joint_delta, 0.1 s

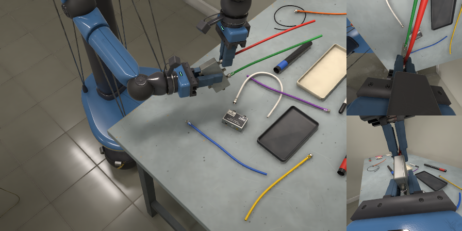R joints 15 2 78 90 -67 74, 563 -129 173, 60 80 -6, 80 -59 12, 24. L joints -31 37 72 5 -102 86, 574 -105 219, 6 -13 -99, 80 -59 12, 10. Torso joints 775. Base. Camera 876 -720 932, -35 44 -83, 79 61 -1

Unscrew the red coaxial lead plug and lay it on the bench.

R499501500498499500477 L499503495499497505490 B500500500
